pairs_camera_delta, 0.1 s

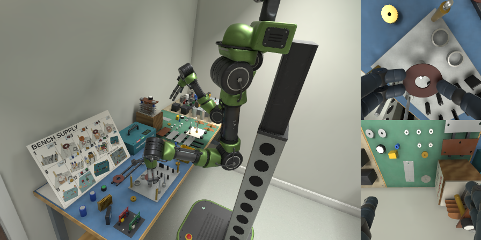R -25 -183 1422, -40 70 59, -41 44 -80, 126, tips 0 -75 146, 12 74 147, -12 74 147. L -144 277 949, -7 88 47, -31 -46 83, 39, tips 0 29 129, 12 -27 130, -12 -27 131. Base. Camera 1556, 9 -88 -46

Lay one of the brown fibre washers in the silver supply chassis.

R: position x=+0 y=+0 z=+0 index index_x=+0 index_y=+0 index_z=+0 middle middle_x=+0 middle_y=+0 middle_z=+0 | L: position x=-3 y=+17 z=+5 rotation rx=+0.8 ry=+0.8 rz=-1.3 grip=-15 thumb thumb_x=+0 thumb_y=-4 thumb_z=-1 index index_x=+0 index_y=+4 index_z=-1 middle middle_x=+0 middle_y=+3 middle_z=-1 | base forward=+0 left=+0 turn_left=+0.0
